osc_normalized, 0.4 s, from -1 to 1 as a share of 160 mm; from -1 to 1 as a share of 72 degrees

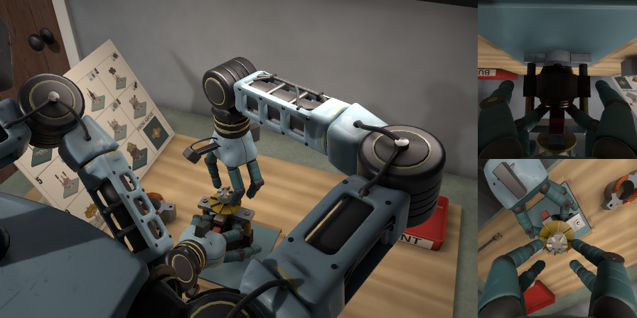R 471 -93 192, 0 0 -100, 60 80 0, 40, tips 18 -28 131, 19 28 131, -19 27 131, -19 -27 131. L 442 -80 100, 89 -6 -45, 6 100 0, 112, tips 19 64 132, 19 -71 129, -19 -17 131, -19 17 131. Base. Camera -116 -324 780, 72 27 -64, 34 -94 -1

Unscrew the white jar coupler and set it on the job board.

[-0.095, -0.023, -0.002, -0.004, 0.005, -0.696, 0.29, 0.000, 0.000, 0.000, 0.000, 0.000, 0.000, 0.000, 0.000, 0.000, 0.000, 0.000, 0.000, 0.000, 0.000, 0.000, 0.000, 0.000, 0.000, -1.00, 0.000, 0.000, 0.000, 0.000, 0.000, 0.000, 0.000, 0.000, 0.000, 0.000, 0.000, 0.000, 0.000, 0.000, 0.000]
